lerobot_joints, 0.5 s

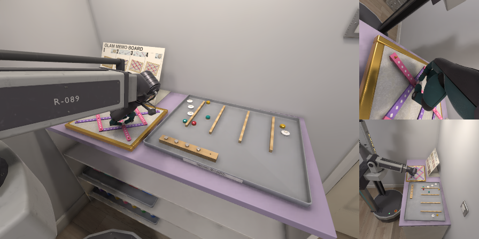R joints -3 73 27 39 -94 -159, 476 146 37, 23 37 -90, -85 52 0, 0, tips 17 35 104, 19 59 104, 6 34 79, -8 29 71, -17 31 63. Torso joints 674. Base. Camera 124 -349 458, 69 42 -58, 51 -86 -1
{"j1.pos": -3.0, "j2.pos": 72.8, "j3.pos": 26.6, "j4.pos": 38.8, "j5.pos": -94.2, "j6.pos": -158.8, "grip.pos": 0, "thumb_x.pos": 17.5, "thumb_y.pos": 35.0, "thumb_z.pos": 103.9, "index_x.pos": 18.7, "index_y.pos": 59.4, "index_z.pos": 104.1, "middle_x.pos": 6.5, "middle_y.pos": 34.2, "middle_z.pos": 79.3, "ring_x.pos": -8.4, "ring_y.pos": 29.4, "ring_z.pos": 71.1, "little_x.pos": -17.4, "little_y.pos": 31.0, "little_z.pos": 63.3, "t1.pos": 673.5, "forward.pos": 0.0, "left.pos": 0.0, "turn_left.pos": 0.0}

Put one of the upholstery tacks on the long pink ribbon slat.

{"j1.pos": -3.1, "j2.pos": 72.1, "j3.pos": 28.7, "j4.pos": 38.8, "j5.pos": -93.6, "j6.pos": -159.1, "grip.pos": 0, "thumb_x.pos": 17.3, "thumb_y.pos": 35.5, "thumb_z.pos": 102.9, "index_x.pos": 18.7, "index_y.pos": 56.6, "index_z.pos": 102.8, "middle_x.pos": 6.4, "middle_y.pos": 34.0, "middle_z.pos": 79.6, "ring_x.pos": -8.6, "ring_y.pos": 29.4, "ring_z.pos": 70.0, "little_x.pos": -16.8, "little_y.pos": 31.2, "little_z.pos": 64.1, "t1.pos": 673.5, "forward.pos": 0.2, "left.pos": -0.1, "turn_left.pos": 0.0}
